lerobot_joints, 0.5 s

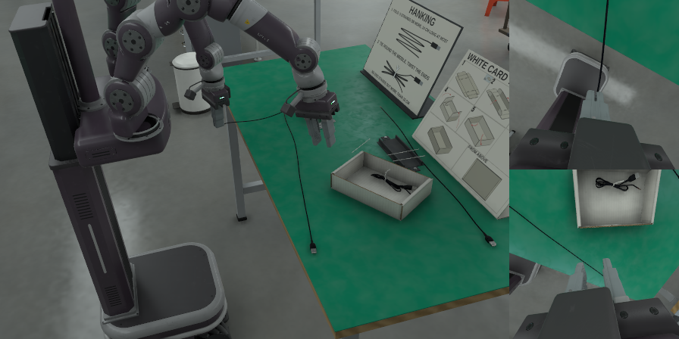R joints 25 23 24 80 0 42 -65, 498 -394 191, 18 -8 -98, 62 -76 17, 29. L joints -40 13 38 109 -3 21 58, 298 -4 77, 1 2 -100, 27 -96 -2, 2. Torso joints 691. Base. Camera 110 -1386 838, 17 81 -56, 97 -25 -7
{"right_j1.pos": 25.2, "right_j2.pos": 22.8, "right_j3.pos": 23.9, "right_j4.pos": 79.8, "right_j5.pos": 0.5, "right_j6.pos": 42.1, "right_j7.pos": -65.1, "right_grip.pos": 31, "left_j1.pos": -39.7, "left_j2.pos": 13.1, "left_j3.pos": 37.5, "left_j4.pos": 109.2, "left_j5.pos": -2.9, "left_j6.pos": 20.5, "left_j7.pos": 58.2, "left_grip.pos": 2, "t1.pos": 691.4, "forward.pos": 0.0, "left.pos": 0.0, "turn_left.pos": 0.0}

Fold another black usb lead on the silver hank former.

{"right_j1.pos": 25.1, "right_j2.pos": 22.6, "right_j3.pos": 24.0, "right_j4.pos": 80.0, "right_j5.pos": 0.4, "right_j6.pos": 42.1, "right_j7.pos": -65.0, "right_grip.pos": 31, "left_j1.pos": -43.7, "left_j2.pos": 25.9, "left_j3.pos": 22.4, "left_j4.pos": 83.4, "left_j5.pos": -0.2, "left_j6.pos": 41.5, "left_j7.pos": 84.7, "left_grip.pos": 0, "t1.pos": 691.4, "forward.pos": -0.1, "left.pos": 0.0, "turn_left.pos": 0.0}
